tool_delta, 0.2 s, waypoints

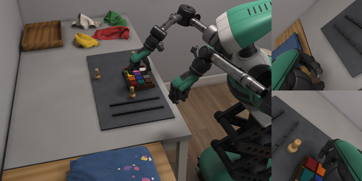R -15 828 1352, 1 100 -1, -98 1 -21, 30, tips 16 16 110, 16 79 112, 6 43 78, -10 40 66, -22 40 59. L 149 779 1065, 2 100 0, 97 -2 23, 15, tips 15 -32 125, 24 -62 126, 6 -62 125, -10 -40 66, -21 -39 59. Base. Camera 1721, -2 56 83, 100 4 0

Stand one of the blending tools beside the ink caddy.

R500500500500500500543t498477515i505524513m499539546r500500500l500500500 L500500500500500500501t500500500i500500500m500500500r499500500l500500500 B500500500
